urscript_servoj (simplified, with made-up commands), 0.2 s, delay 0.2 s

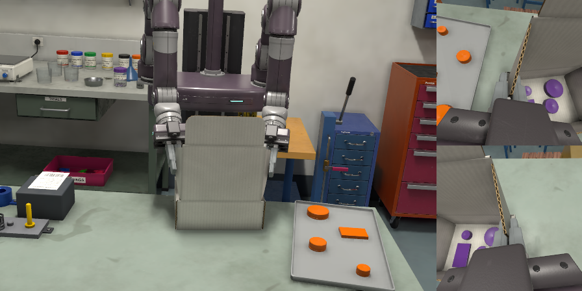R joints -7 22 46 103 -7 -42 2, 524 -113 150, 75 18 -63, 22 -97 0, 6. L joints -5 39 16 122 -8 -48 0, 525 123 150, 75 -17 -64, -23 -97 -1, 10. Torso joints 807. Base. Camera 1756 -102 657, -94 7 -34, 6 100 5
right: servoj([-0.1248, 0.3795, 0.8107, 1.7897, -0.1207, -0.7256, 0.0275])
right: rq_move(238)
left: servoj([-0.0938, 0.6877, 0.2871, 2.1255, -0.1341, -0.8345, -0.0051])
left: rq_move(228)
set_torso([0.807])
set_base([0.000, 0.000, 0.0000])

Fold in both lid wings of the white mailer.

right: servoj([-0.3490, 0.4249, 0.8768, 1.7435, 0.4114, -0.8973, -0.0416])
right: rq_move(245)
left: servoj([-0.3209, 0.7504, 0.3296, 2.1027, 0.3644, -1.0169, 0.0073])
left: rq_move(229)
set_torso([0.808])
set_base([0.000, 0.000, -0.0001])
